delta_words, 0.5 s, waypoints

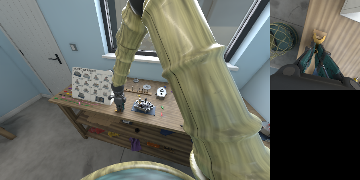R -116 581 489, -1 100 1, 24 -1 97, 11. Base. Camera 619, 0 62 79, 100 0 0

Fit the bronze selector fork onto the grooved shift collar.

R right 3 up 55 away 1 tipaway 0 close 11 B500500500
